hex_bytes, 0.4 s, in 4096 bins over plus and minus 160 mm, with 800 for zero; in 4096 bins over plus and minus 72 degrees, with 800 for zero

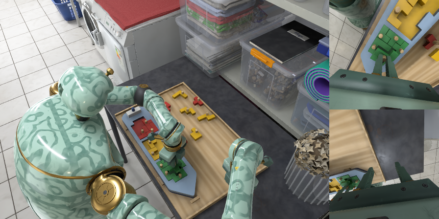R 178 849 399, -1 100 0, 46 0 -89, 60. L -27 921 548, 0 100 -1, 60 1 80, 10. Base. Camera 1014, -5 74 67, 100 7 0

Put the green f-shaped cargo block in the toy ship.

8008008008008008007407FC816932800800800FF4800800800
